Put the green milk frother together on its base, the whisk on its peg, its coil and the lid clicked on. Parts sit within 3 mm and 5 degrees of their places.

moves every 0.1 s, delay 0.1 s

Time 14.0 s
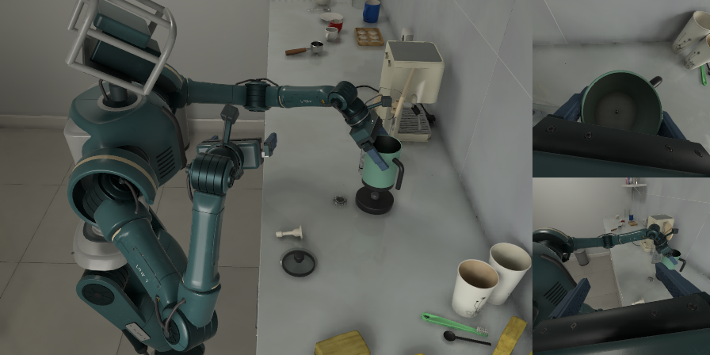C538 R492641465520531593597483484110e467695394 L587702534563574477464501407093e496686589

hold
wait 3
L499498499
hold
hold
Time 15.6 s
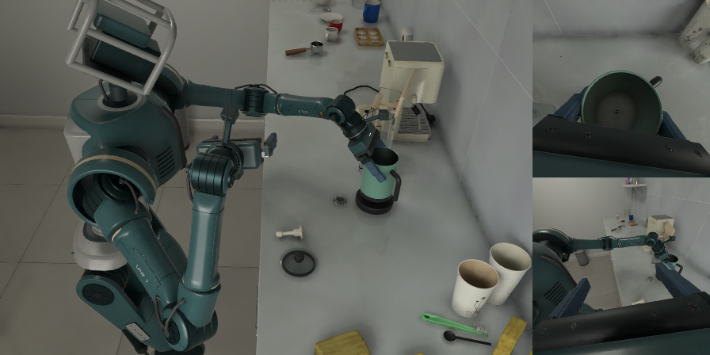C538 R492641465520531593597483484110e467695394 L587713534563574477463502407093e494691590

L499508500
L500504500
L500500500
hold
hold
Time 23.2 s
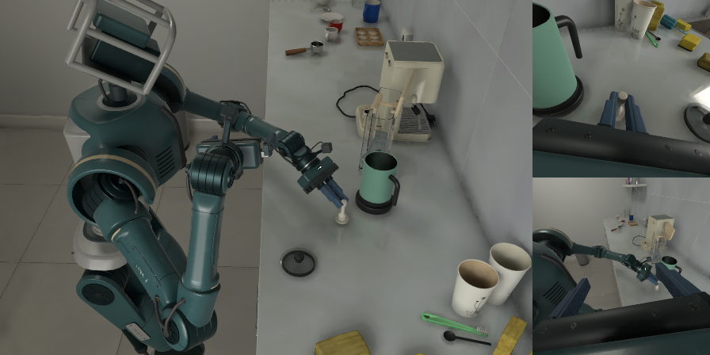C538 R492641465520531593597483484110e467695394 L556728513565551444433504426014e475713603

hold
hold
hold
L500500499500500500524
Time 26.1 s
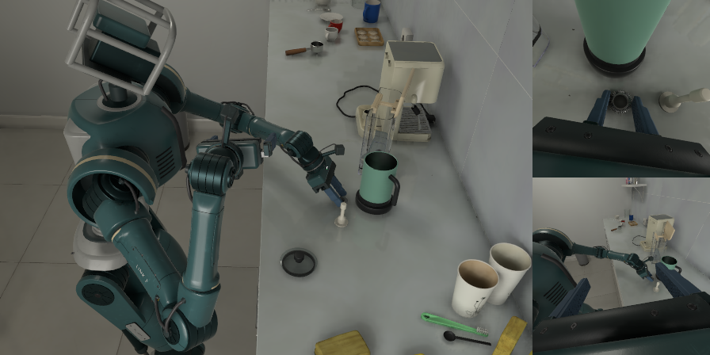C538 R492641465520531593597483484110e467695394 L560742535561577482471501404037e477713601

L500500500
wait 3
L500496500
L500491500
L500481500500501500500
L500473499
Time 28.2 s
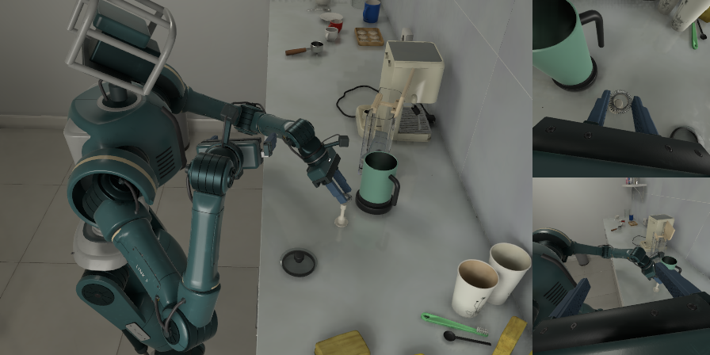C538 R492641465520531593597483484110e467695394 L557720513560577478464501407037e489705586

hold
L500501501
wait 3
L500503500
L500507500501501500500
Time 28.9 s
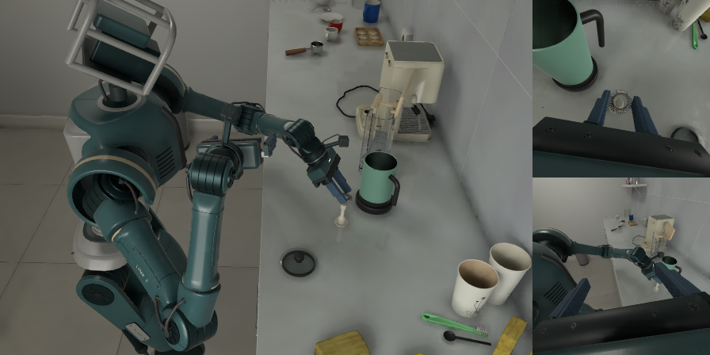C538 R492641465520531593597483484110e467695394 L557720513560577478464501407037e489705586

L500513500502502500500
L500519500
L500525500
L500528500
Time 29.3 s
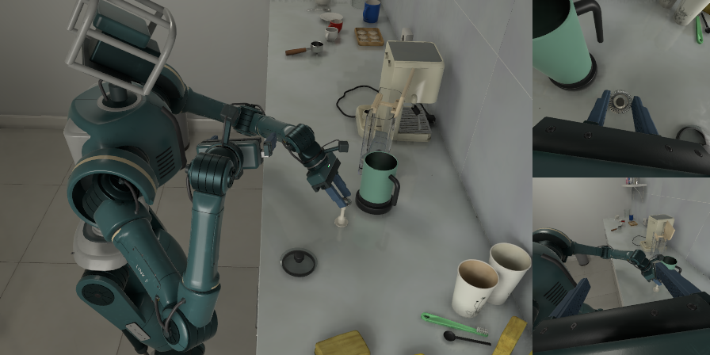C538 R492641465520531593597483484110e467695394 L557725513559577478462503407037e488707586

L500526500
L500523500
L500519500
L500515500
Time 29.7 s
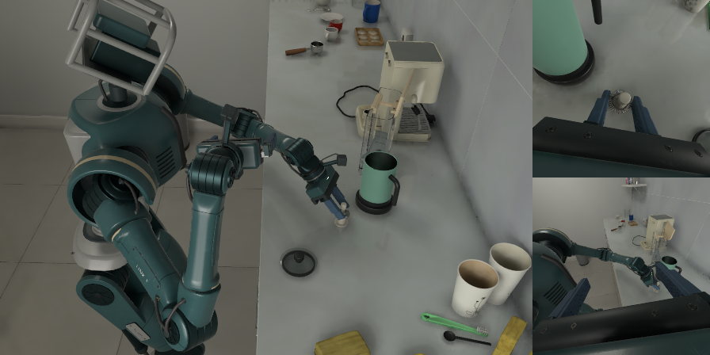C538 R492641465520531593597483484110e467695394 L557737513559577478462503407037e485712587

L500513500
L500512500
L500511500
L500514500
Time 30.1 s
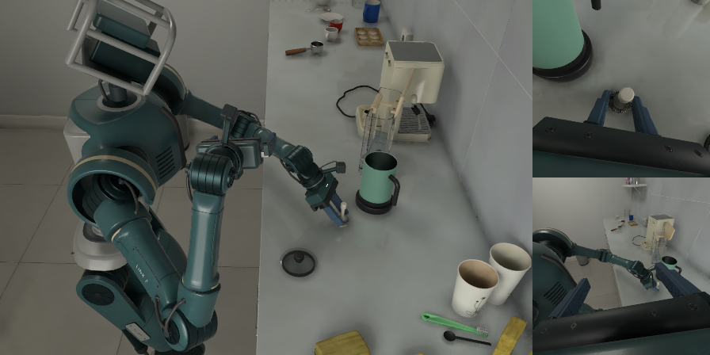C538 R492641465520531593597483484110e467695394 L557741513560577478462503407037e484713587

L500511500
L500507500
L500504500
L500501500
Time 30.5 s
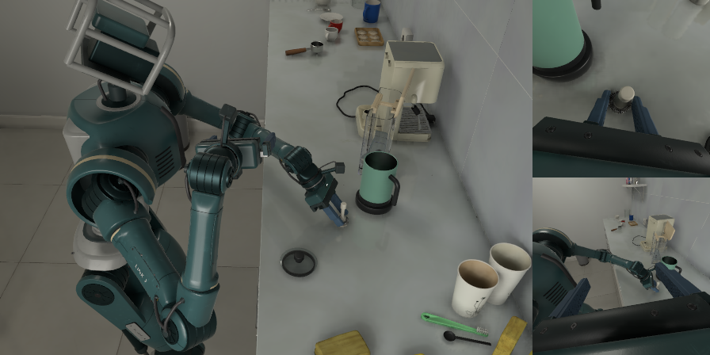C538 R492641465520531593597483484110e467695394 L557741513560577478462503407037e484713587

hold
hold
L500501500500500501512
hold
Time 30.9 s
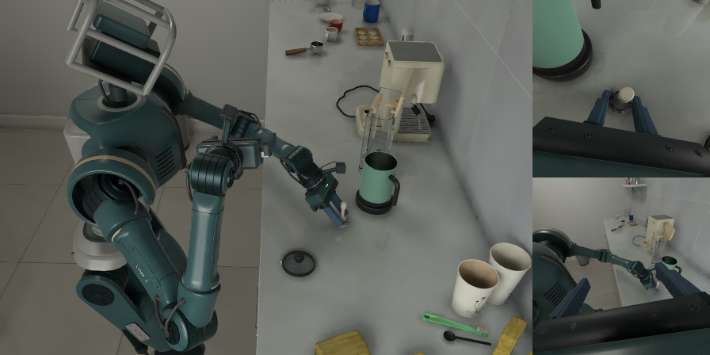C538 R492641465520531593597483484110e467695394 L557741513560577478462503407038e484713587

hold
hold
L500498499
L500496500
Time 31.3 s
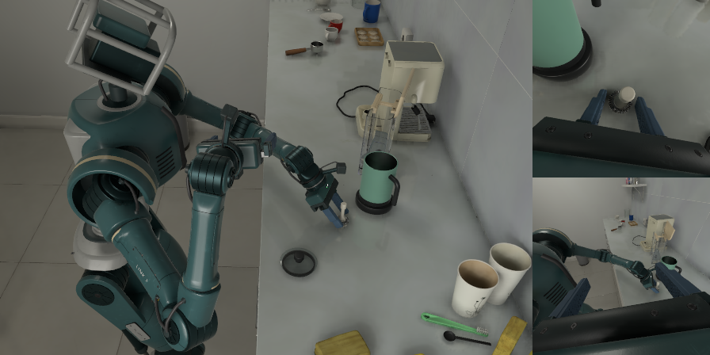C538 R492641465520531593597483484110e467695394 L557741513559578478462503407049e484713587

L500493500
L500486501500499501500
L500481500500499502500
L501479500500499502500
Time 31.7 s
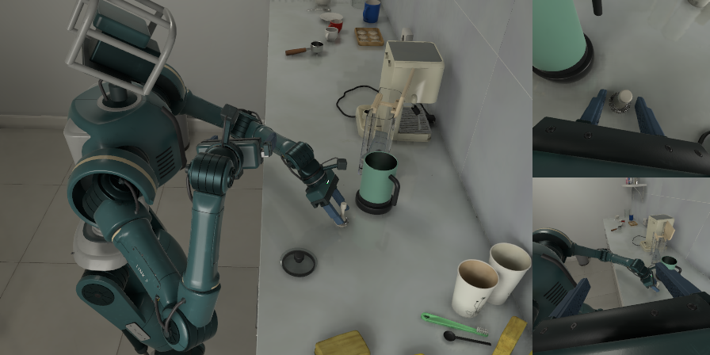C538 R492641465520531593597483484110e467695394 L557737513559578479463503407049e485712587

L502481500500499502460
L501487500500499502460
L501492500500500501460
L500497501500500500463
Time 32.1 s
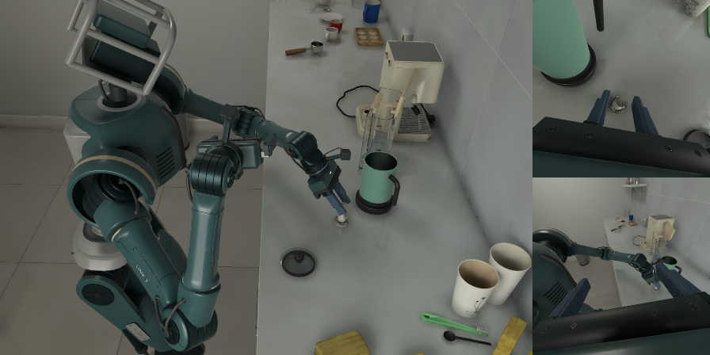C538 R492641465520531593597483484110e467695394 L558730513557580479464501407032e488708586

hold
L500501500
hold
hold
hold
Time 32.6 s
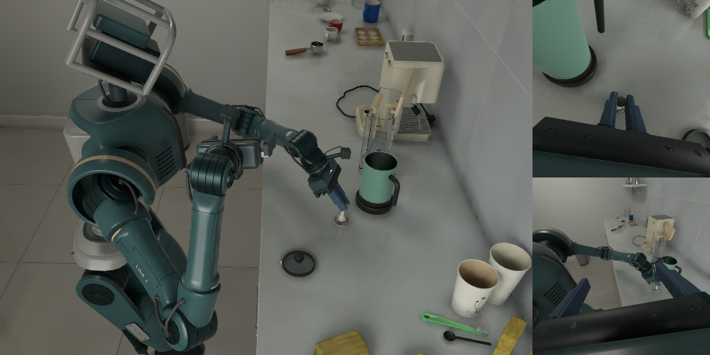C538 R492641465520531593597483484110e467695394 L558729513557580479464502407014e488708586

L500497500
L500491500
L501479500
L501469501
L504459503500499500500
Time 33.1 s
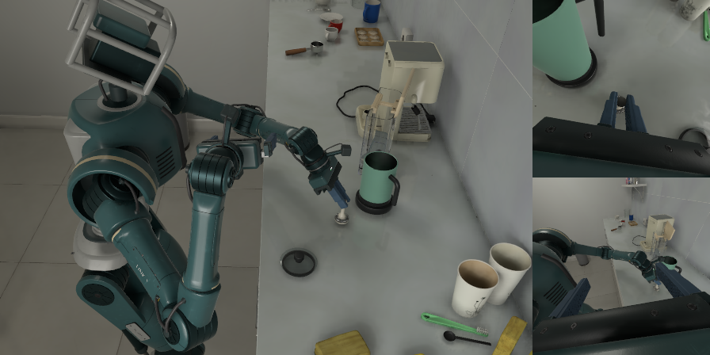C538 R492641465520531593597483484110e467695394 L558725513557580479464501407014e489706585

L506452505500498500500
L509448507500498500500
L512447510500498500500
L518450515500497500500
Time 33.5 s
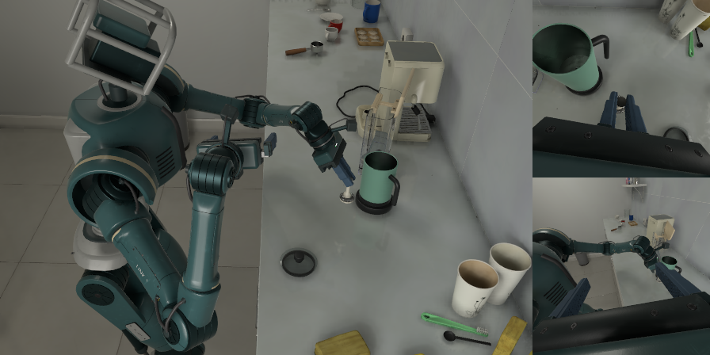C538 R492641465520531593597483484110e467695394 L560706515557580480466501406014e494696584

L524456520
L532471526500498499500
L537485530500498499500
L536495530
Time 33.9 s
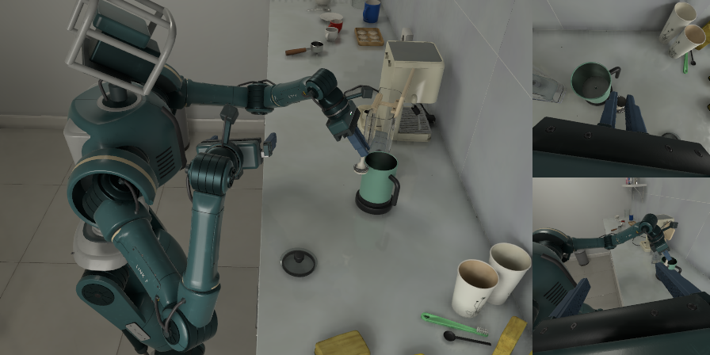C538 R492641465520530593597483484110e467695394 L572688525558580483469502405014e498683584

L531499525
L522500518500499499500
L513500510
L506500505
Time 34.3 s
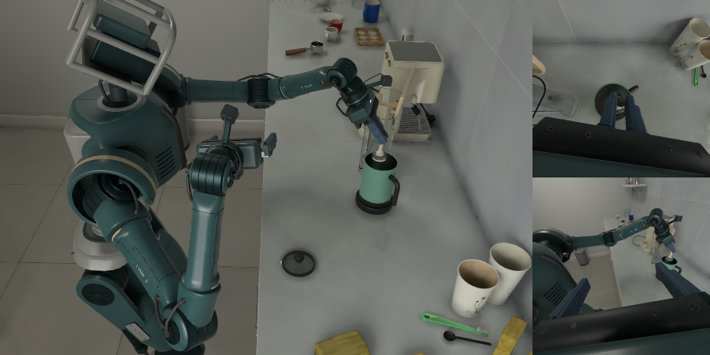C538 R492641465520531593597483484110e467695394 L582687534558579483470501405014e498680584

hold
hold
hold
L500504500
L500510500
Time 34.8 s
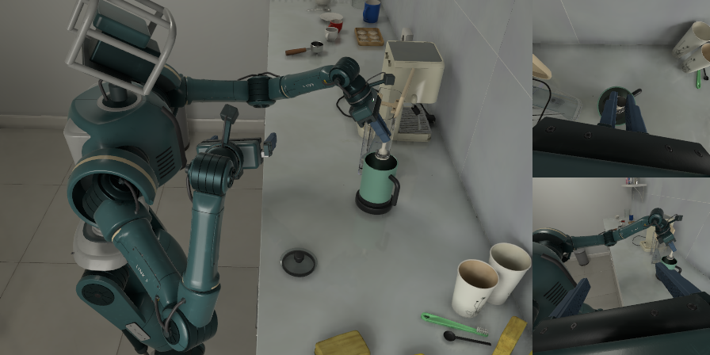C538 R492641465520531593597483484110e467695394 L584687535559579483471502404014e498680584

L500518500
L500525500e496518501
L500531500
L500534500
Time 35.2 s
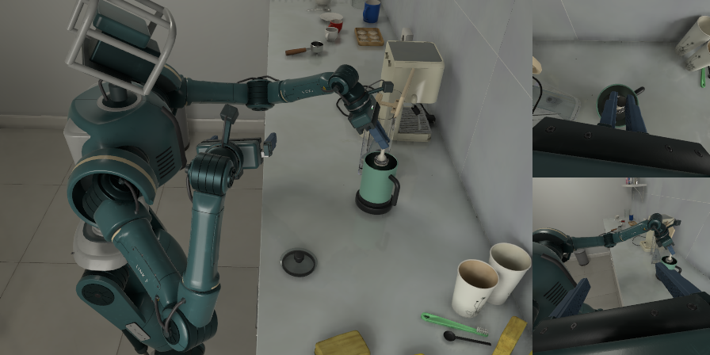C538 R492641465520531593597483484110e467695394 L584695535559579483471501404014e497686585

L500533501
L500529500
L500523500
L500518500
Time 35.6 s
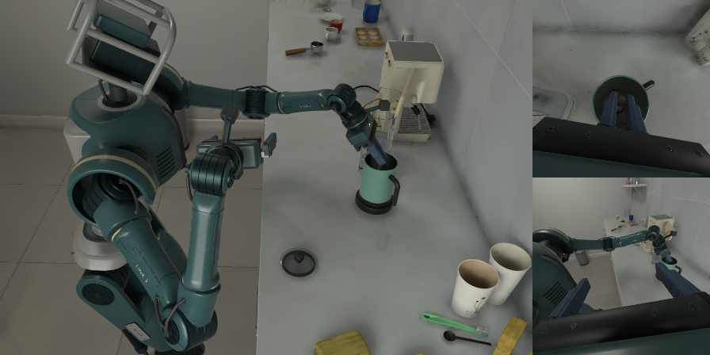C538 R492641465520531593597483484110e467695394 L584708535559579483471502404014e495693586

L500511500
L500506500
hold
hold
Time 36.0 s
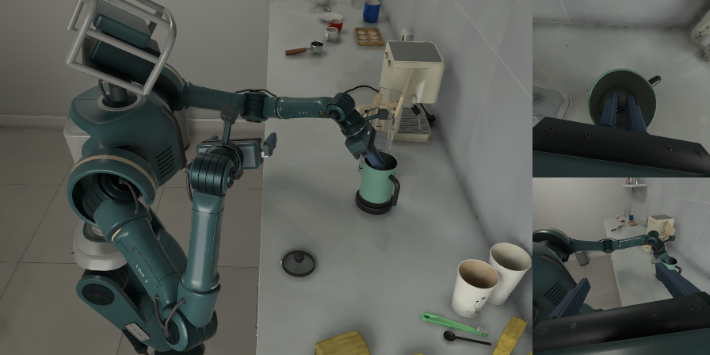C538 R492641465520531593597483484110e467695394 L584712535559579483471502404014e494694586

hold
L500501501500500500512
hold
L500500500
hold
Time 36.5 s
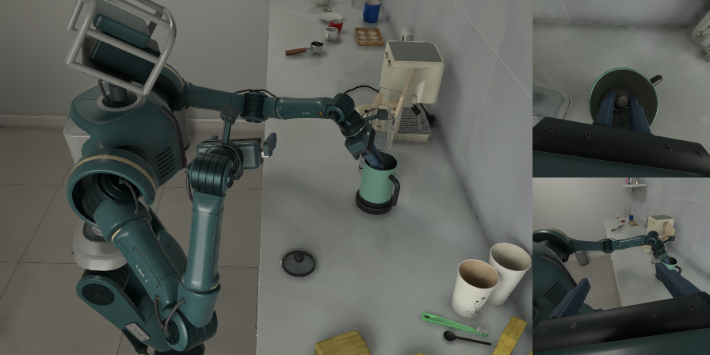C538 R492641465520531593597483484110e467695394 L584713535559579483471502404026e494694587

L499497499
L498494500500501500500
L495486502
L491476503500501500500
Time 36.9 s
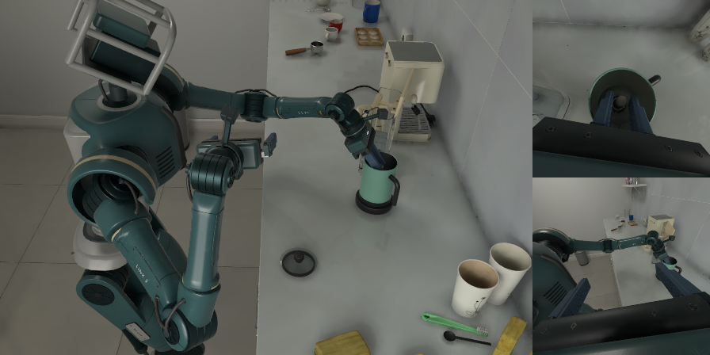C538 R492641465520531593597483484110e467695394 L583711535559579483470502405026e494693587

L483471497500502500500
L472473486500503500500
L464482475500504500528
L460491467500504499500
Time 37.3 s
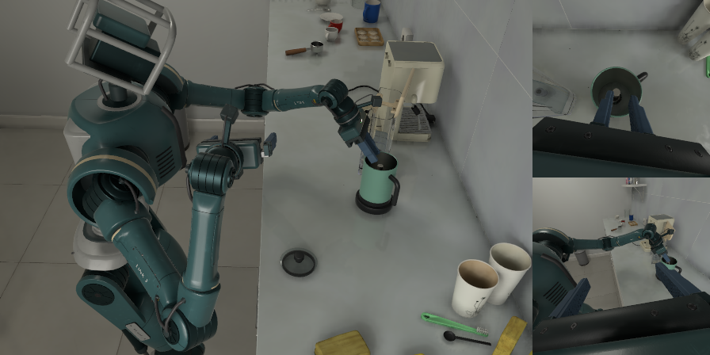C538 R492641465520531593597483484110e467695394 L576701533559579481468502405026e494691590

L459498461500505500500
L458501459500505500500
L458501459499505500500
L458502459499505500500e501510481
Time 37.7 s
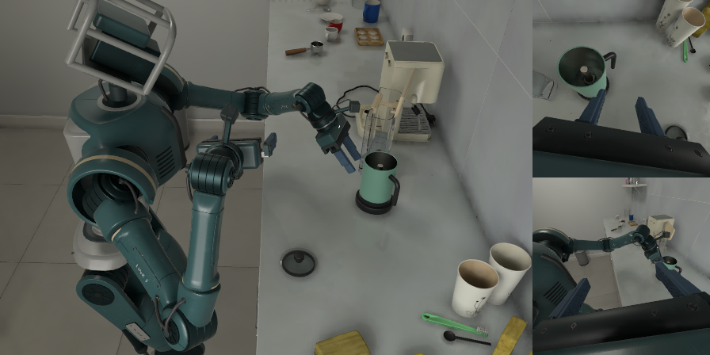C538 R492641465520531593597483484110e467695394 L557699516558578477461502408054e494694585

L459504460500505500500e501510478
L459510460500505499500
L461517462499505499500
L463525464499505500500e498510485
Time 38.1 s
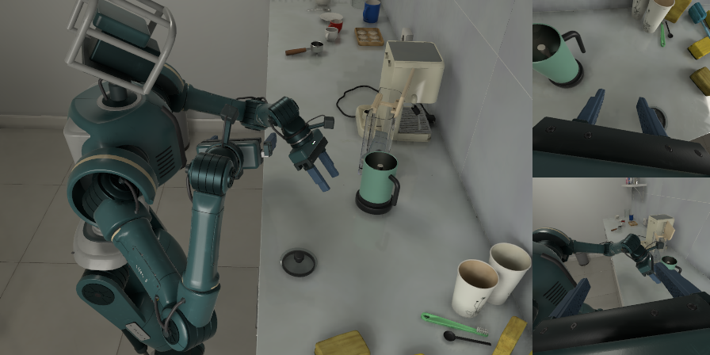C538 R492641465520531593597483484110e467695394 L540702499557577472454502411054e494699577

L465531467500505500500e499507489
L467536469500505500500
L471537472500504500500
L475537476499503500500
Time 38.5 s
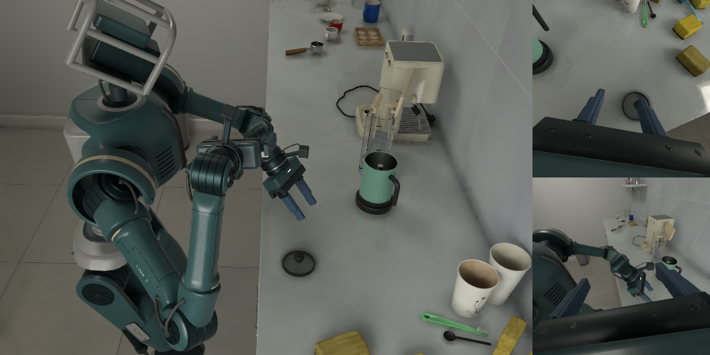C538 R492641465520531593597483484110e467695394 L527713487556577469449502414054e493702573

L481531481499503500500
L487522487
L493512493500501500500
L497505498
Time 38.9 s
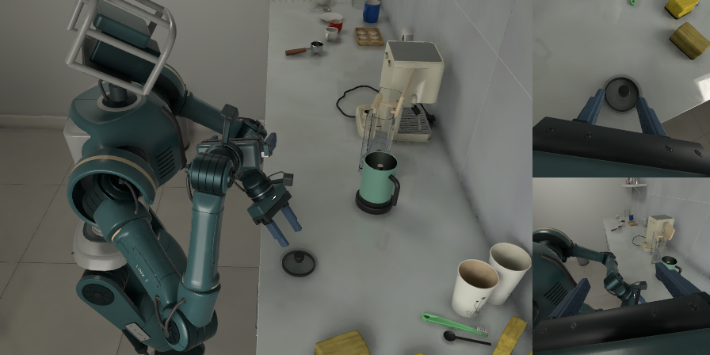C538 R492641465520531593597483484110e467695394 L519727478555576466446502416054e490709568

L499501500
L500500500
hold
L502502499
L504506497
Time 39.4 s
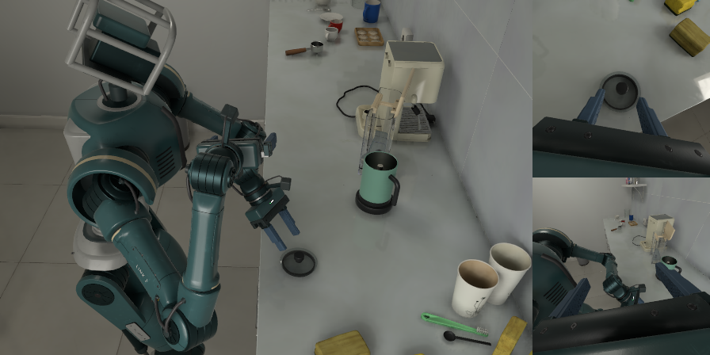C538 R492641465520531593597483484110e467695394 L518728478555576466446502416054e490710568

L507512495
L511517493
L513519491
L512518492
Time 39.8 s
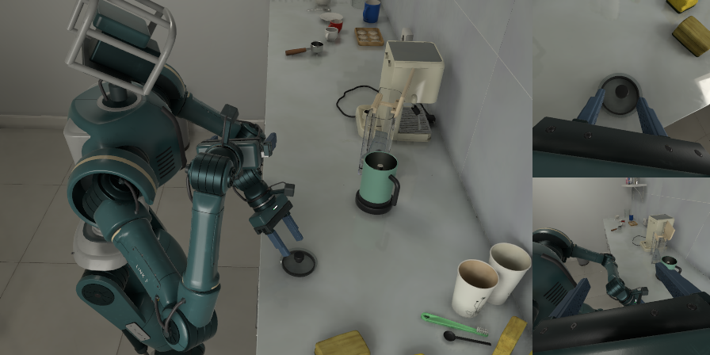C538 R492641465520531593597483484110e467695394 L522733475555576466446502416054e489711566

L510513494500500500460
L506508496500500500460
L503504498500500499460
L501501499500500499460
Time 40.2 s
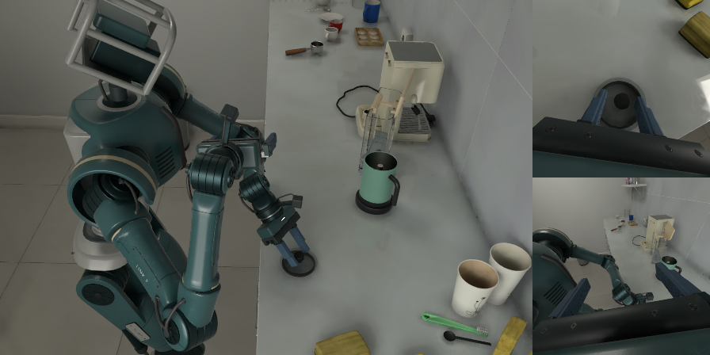C538 R492641465520531593597483484110e467695394 L526738473555577466446502416038e488712565

L500500500500500500466
hold
hold
hold
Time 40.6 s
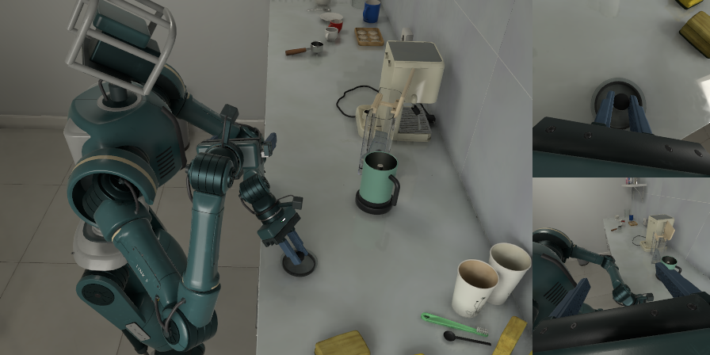C538 R492641465520531593597483484110e467695394 L526738473555576466445502416024e488712565

hold
L500496500
L500491500e507489501
L500480500e512480501
L501472502500499501500e512479499
L506463507501498501500
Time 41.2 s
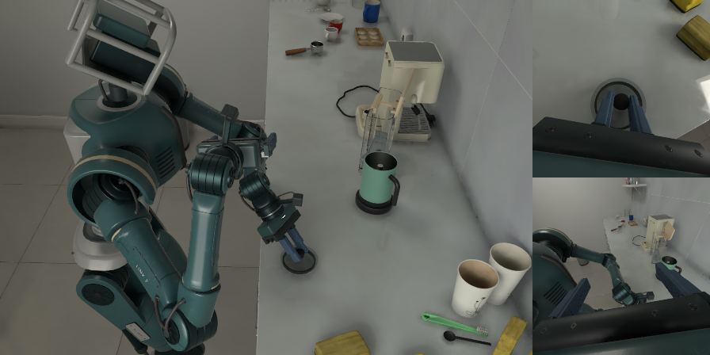C538 R492641465520531593597483484110e467695394 L526733473555576466446502416024e492706565

L511457512501498501500
L515454517500497501500
L518455521500497501500
L522457525501497501500
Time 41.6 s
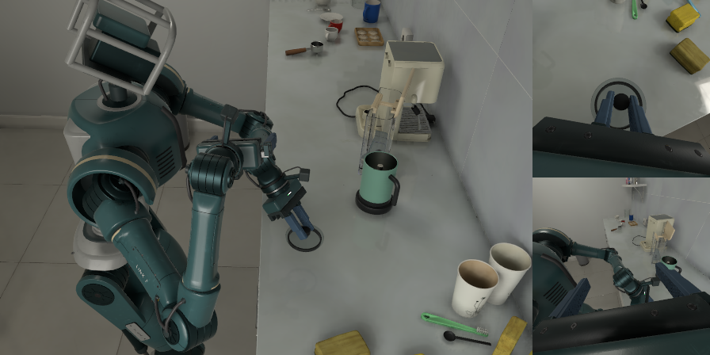C538 R492641465520531593597483484110e467695394 L530717477555577468448501414024e495699566

L525460527501497502500
L528466531501496502500
L531473535501496501500
L534481538501496501500
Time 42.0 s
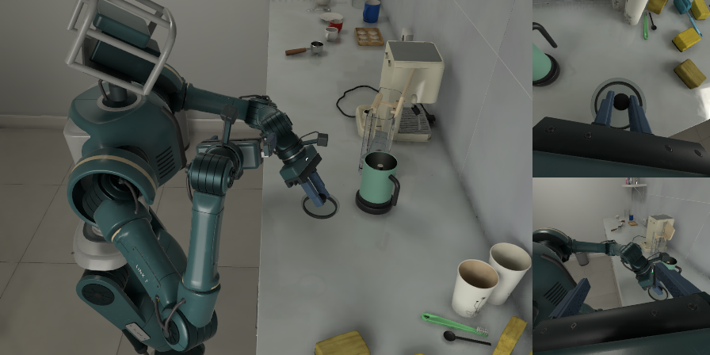C538 R492641465520530593597483484110e467695394 L541699491554579472453501412024e499688574

L536488540501496501500
L536494541501496501500
L537497541501496501500
L536499541501497501500
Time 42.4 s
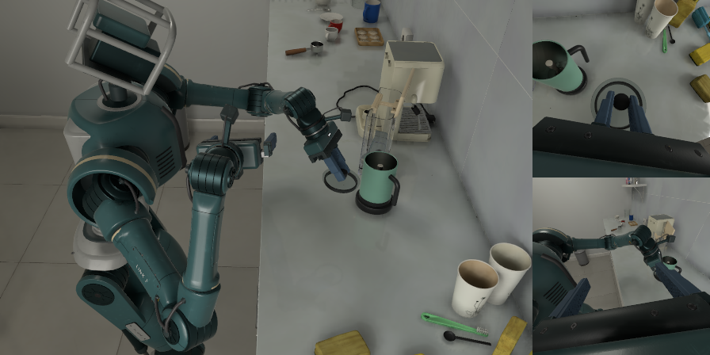C538 R492641465520531593597483484110e467695394 L556694508554581476458501409024e498684583

L536500541501497501500
L536500540500497501500
L535500538500497501500
L530500533
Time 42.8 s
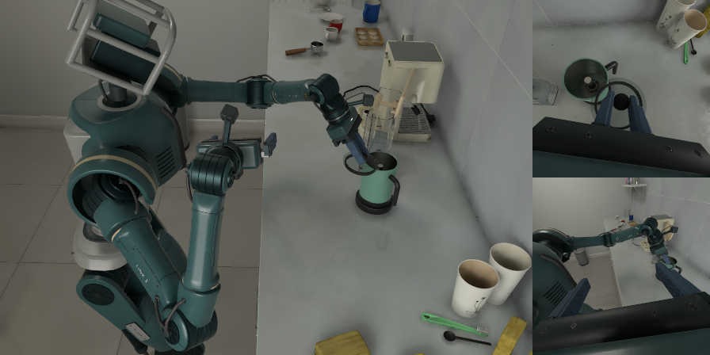C538 R492641465520531593597483484110e467695394 L571694525553582479462501408024e497682588

L525500528501498500500
L517500520
L510499511
L504499505
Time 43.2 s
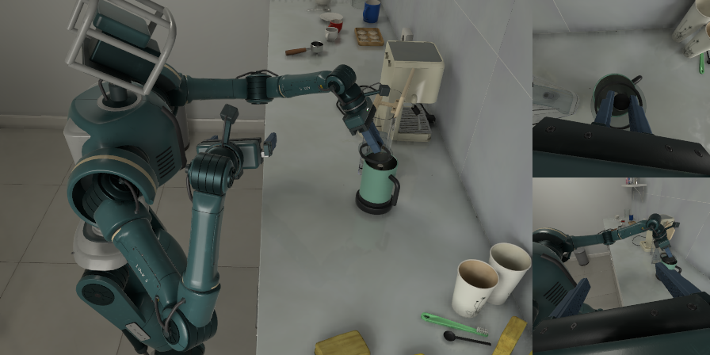C538 R492641465520531593597483484110e467695394 L580694535553582481464502407024e497680589

hold
L500500500
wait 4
L500500499
hold
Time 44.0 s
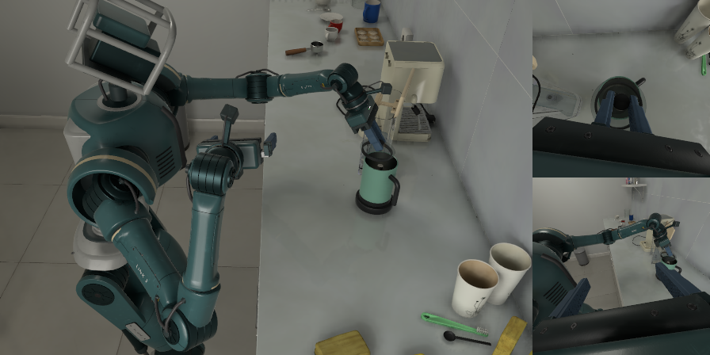C538 R492641465520531593597483484110e467695394 L581694536554582481464502407024e497679589

hold
hold
L502506499
L504511498
L506513497
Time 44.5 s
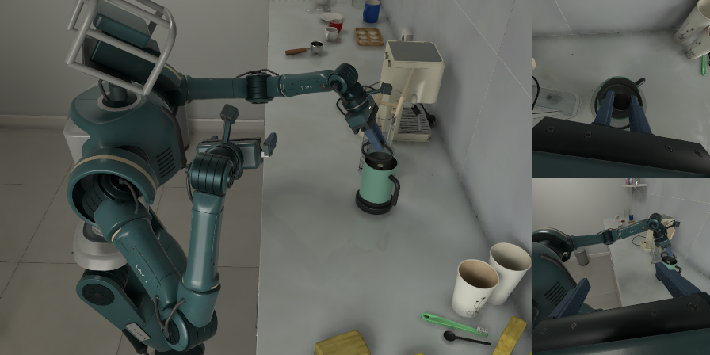C538 R492641465520531593597483484110e467695394 L581696536553582481464502407024e497680588

L506510498
L506508498
L505505498
L504503498500501499500
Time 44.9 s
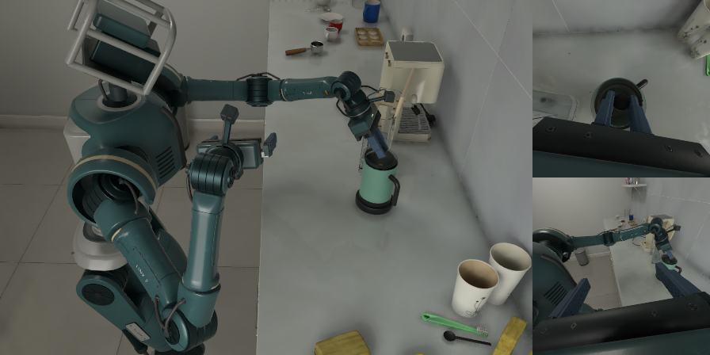C538 R492641465520531593597483484110e467695394 L584699535553582481464502407024e497681587

L503501499500501498500
L501502500499500496500
L500502500498499495500
L499504500498500495500
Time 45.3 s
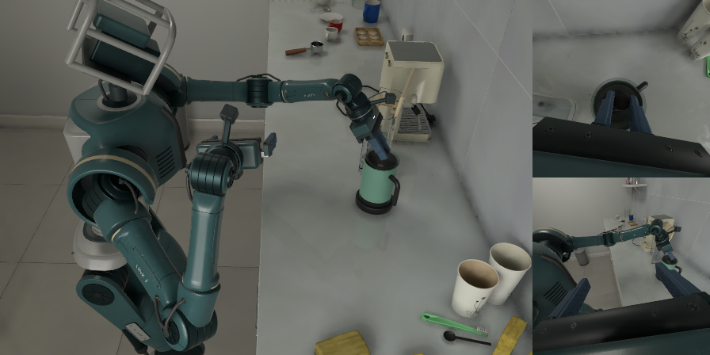C538 R492641465520531593597483484110e467695394 L585701535557580480464503407024e497683588

L499505500498500496500
L499507500
L499509500499500499500
L499511500
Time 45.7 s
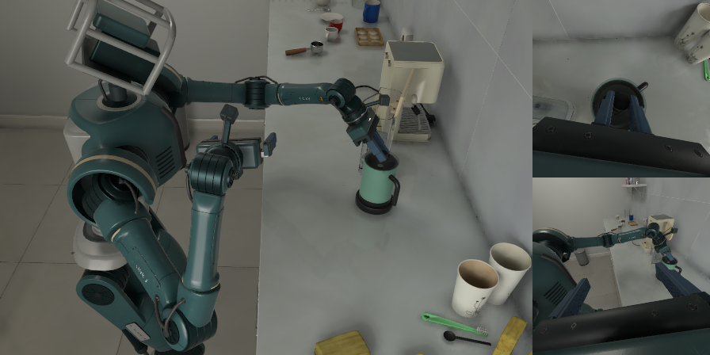C538 R492641465520531593597483484110e467695394 L584702535561576478464502407024e495686591

L500512500
L500508500
L500503500
L500500500501500501500
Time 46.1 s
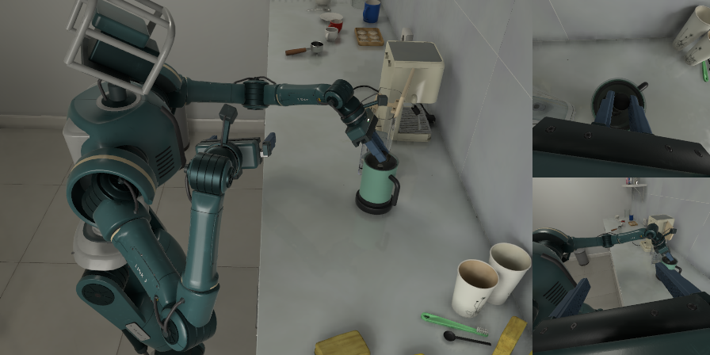C538 R492641465520531593597483484110e467695394 L584702535562576477464502407024e495686591

L500497500
hold
hold
hold
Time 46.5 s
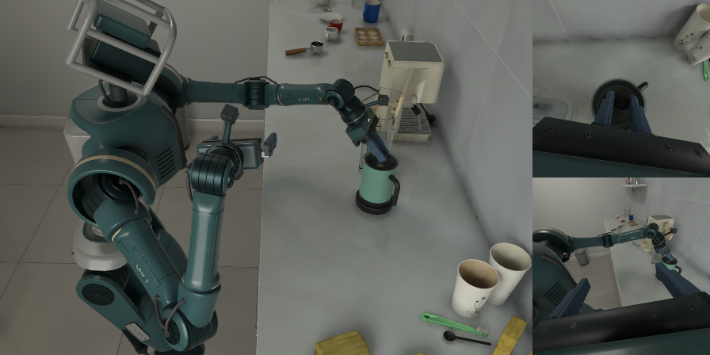C538 R492641465520531593597483484110e467695394 L584702535561576478464502407024e495686591

L499498500
L499499500500500500526
hold
hold
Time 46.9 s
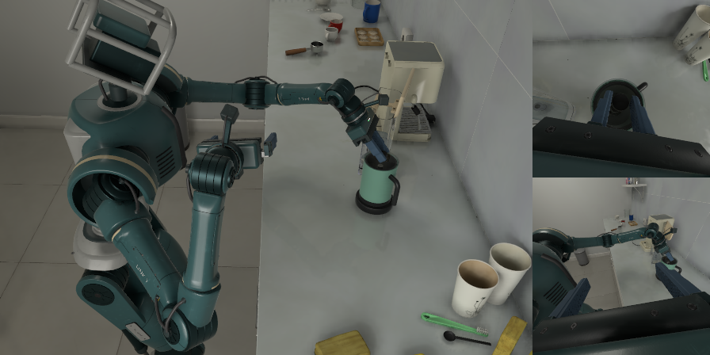C538 R492641465520531593597483484110e467695394 L584701535561576478464502407039e495686591

hold
hold
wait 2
L499498501
L497493502
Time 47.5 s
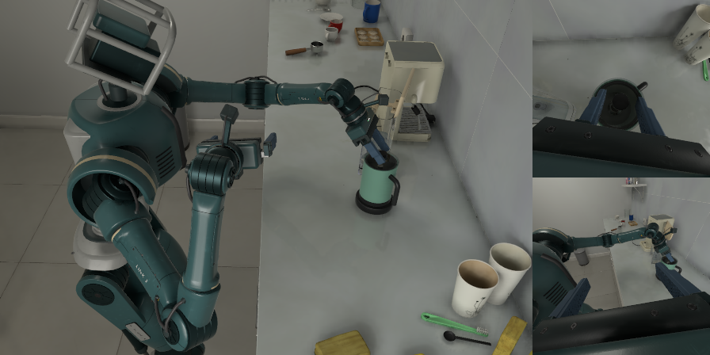C538 R492641465520531593597483484110e467695394 L584702535561576478464502407050e495686591

L492485503
L488478504
L483469506
L479464508500500500530e498490510
